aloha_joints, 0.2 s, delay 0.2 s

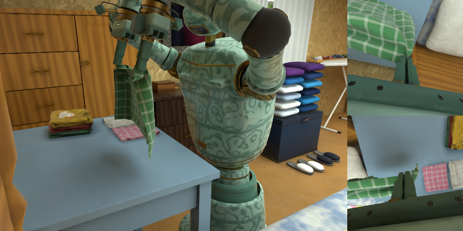R joints 138 13 -80 91 151 -129 127, 488 -12 1129, 31 -1 -95, 0 -100 1, 2. L joints 137 40 -79 105 156 -135 -62, 491 179 1133, 31 0 -95, 0 100 0, 3. Torso joints 191. Base. Camera 748 785 1204, -48 -83 -30, -86 50 -1
[2.391, 0.704, -1.372, 1.831, 2.730, -2.363, -1.075, 0.02, 2.407, 0.221, -1.397, 1.583, 2.633, -2.254, 2.221, 0.02, 0.191, 0.000, 0.000, 0.000]

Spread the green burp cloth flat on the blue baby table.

[2.393, 0.705, -1.375, 1.831, 2.731, -2.364, -1.070, 0.04, 2.407, 0.220, -1.399, 1.581, 2.634, -2.257, 2.219, 0.00, 0.191, 0.000, 0.000, 0.000]
